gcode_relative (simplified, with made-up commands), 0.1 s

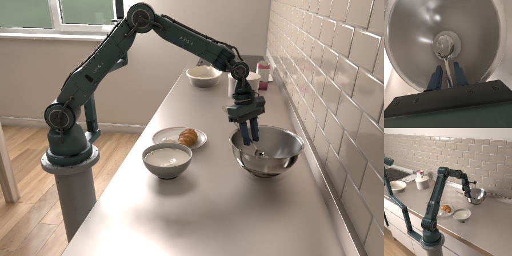R 567 80 86, 23 -11 -97, -72 -69 -9, 28. Camera 497 -808 516, -12 90 -41, 99 14 1

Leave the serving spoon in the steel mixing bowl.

G91 G1 X-0.6 Y0.4 Z12.1 A-0.2 B-0.2 C0.0 S68.0
